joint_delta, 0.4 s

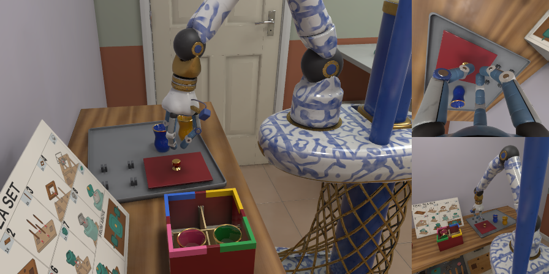R joints -5 20 14 118 -12 33 23, 478 118 128, 17 2 -99, 98 5 17, 8, tips 0 -21 146, 7 3 146, -7 3 146. Torso joints 584. Base. Camera 513 977 584, -12 -88 -46, -99 13 0

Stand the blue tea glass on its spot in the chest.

R586490425527503468533498t500499500i498500499m502499500 B500500500
